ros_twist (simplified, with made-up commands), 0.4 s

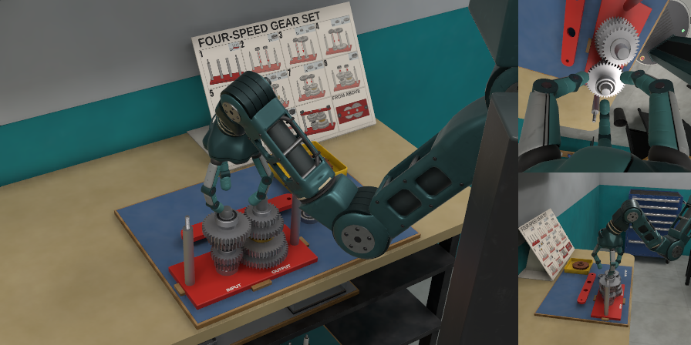R 300 387 182, 0 0 -100, -93 -37 0, 55, tips 0 -36 153, 31 18 153, -31 18 153. Base. Camera -778 336 989, 82 0 -58, 2 -100 2

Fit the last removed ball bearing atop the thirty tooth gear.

twist: {linear: {x: 0.180, y: -0.125, z: -0.007}, angular: {x: 0.01, y: 0.00, z: -0.13}}
gripper: {position: 0.055}
thumb: {thumb_x: 0.000, thumb_y: 0.000, thumb_z: 0.000}
index: {index_x: 0.000, index_y: 0.000, index_z: 0.000}
middle: {middle_x: 0.000, middle_y: 0.000, middle_z: 0.000}
cmd_vel: {linear: {x: 0.000, y: 0.000}, angular: {z: 0.000}}
